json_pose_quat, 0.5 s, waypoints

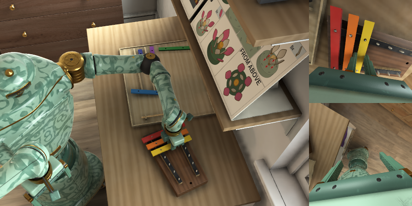R 417 -140 290, 0 0 -100, 0 -100 0, 110. L 558 307 66, 0 0 -100, 89 -46 0, 21. Base. Camera 867 -208 1206, -35 46 -82, 79 61 0
{"right": {"position": [0.417, -0.140, 0.290], "rotation": [0.000, 1.000, 0.000, -0.001], "gripper": 0.110}, "left": {"position": [0.558, 0.307, 0.066], "rotation": [0.001, 0.855, 0.519, 0.001], "gripper": 0.021}, "base": [0.000, 0.000, 0.000]}

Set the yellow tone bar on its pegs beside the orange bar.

{"right": {"position": [0.417, -0.141, 0.290]}, "left": {"position": [0.557, 0.307, 0.063], "rotation": [-0.001, 0.854, 0.520, 0.000], "gripper": 0.031}}
